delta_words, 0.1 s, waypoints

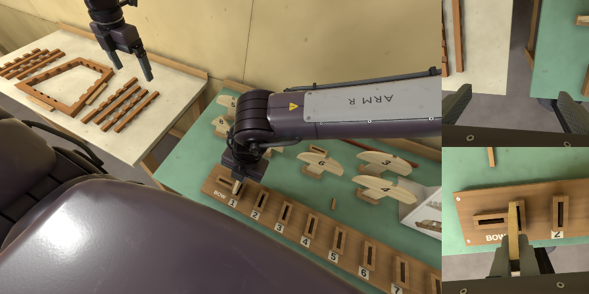R 59 495 205, 0 100 0, 88 0 -48, 9. L -258 315 467, 0 100 0, 88 0 -47, 110. Base. Head 28 57. Camera 646, 0 85 53, 100 0 0

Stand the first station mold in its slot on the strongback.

R right 3 down 2 near 2 ccw 1 close 9 L right 0 tipaway 0 B500500500
